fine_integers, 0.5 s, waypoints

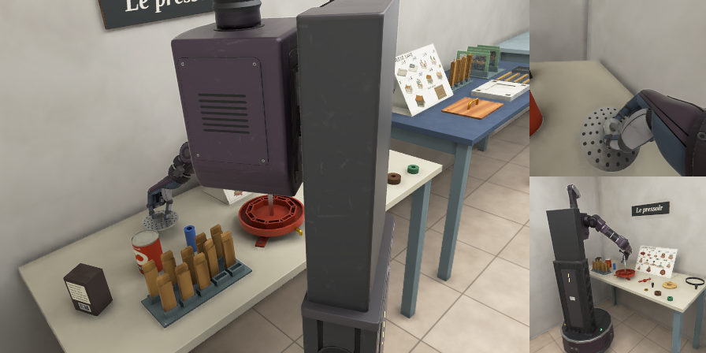R 470 -269 54, -5 42 -91, 99 11 0, 15, tips 13 19 105, 12 56 105, 5 38 52, -9 35 47, -18 35 43. Base. Camera -186 537 670, 33 -82 -47, -94 -34 -8
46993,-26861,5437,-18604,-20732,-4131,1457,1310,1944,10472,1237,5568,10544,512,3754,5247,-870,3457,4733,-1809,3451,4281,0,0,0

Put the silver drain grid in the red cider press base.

47082,-26853,18271,-18602,-20730,-4138,44,1466,3392,10151,1444,4135,10126,511,3758,5240,-890,3472,4719,-1748,3394,4321,5,9,2
